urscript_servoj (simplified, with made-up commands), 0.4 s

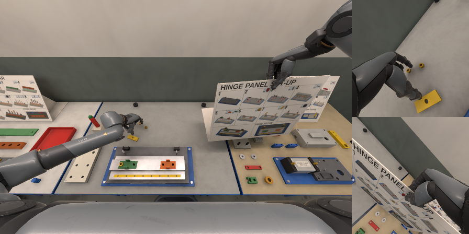R joints 24 88 1 116 94 -91 23, 492 -361 393, -28 -2 -96, 94 22 -28, 0, tips 17 38 123, 24 52 125, 6 50 122, -13 47 121. L joints 19 67 -52 111 31 -40 41, 532 248 40, 0 3 -100, -93 36 1, 51, tips 17 1 124, 28 -90 126, 6 -43 74, -13 -40 67. Torso joints 767. Base. Head 0 52. Camera 125 -1 664, 61 0 -79, 0 -100 0
right: servoj([0.4267, 1.5388, 0.0089, 2.0268, 1.6491, -1.5932, 0.3957])
right: rq_move(255)
right: set_thumb([0.017, 0.038, 0.123])
right: set_index([0.024, 0.052, 0.125])
right: set_middle([0.006, 0.050, 0.122])
right: set_ring([-0.013, 0.047, 0.121])
left: servoj([0.3288, 1.1731, -0.9129, 1.9460, 0.5371, -0.6959, 0.7112])
left: rq_move(119)
left: set_thumb([0.017, 0.001, 0.124])
left: set_index([0.028, -0.090, 0.126])
left: set_middle([0.006, -0.043, 0.074])
left: set_ring([-0.013, -0.040, 0.067])
set_torso([0.767])
set_base([0.000, 0.000, 0.0000])
set_head([-0.0002, 0.9086])

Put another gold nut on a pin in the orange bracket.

right: servoj([0.4304, 1.5391, 0.0068, 2.0259, 1.6503, -1.5956, 0.3960])
right: set_thumb([0.022, 0.068, 0.109])
right: set_index([0.022, 0.032, 0.116])
right: set_middle([0.006, 0.046, 0.120])
right: set_ring([-0.013, 0.043, 0.119])
left: servoj([0.5419, 1.2393, -1.0799, 1.7617, 0.9099, -0.4258, 0.2028])
left: rq_move(180)
left: set_thumb([0.017, -0.017, 0.107])
left: set_index([0.026, -0.076, 0.109])
left: set_middle([0.006, -0.043, 0.075])
left: set_ring([-0.013, -0.040, 0.066])
set_base([0.000, 0.000, 0.0001])
